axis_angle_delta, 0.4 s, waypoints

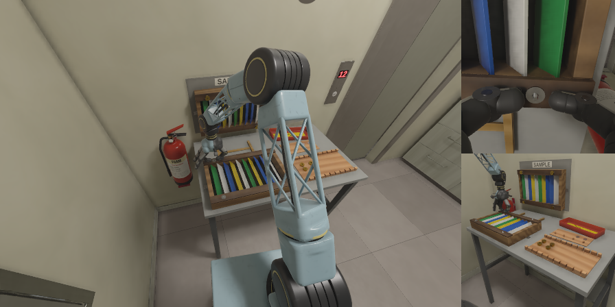R 715 190 66, 0 0 -100, -10 99 0, 25, tips 0 -27 158, 30 105 171, 0 21 160, -30 108 170. Base. Camera 21 191 796, 71 -10 -70, -15 -99 0

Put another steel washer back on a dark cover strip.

position: 0.1 -0.2 3.0; gripper: 3.0; thumb: 0.0 -0.2 0.0; index: 0.0 1.9 -1.3; middle: 0.0 0.4 0.0; ring: 0.0 1.6 -1.3
base: 0.0 0.0 0.0
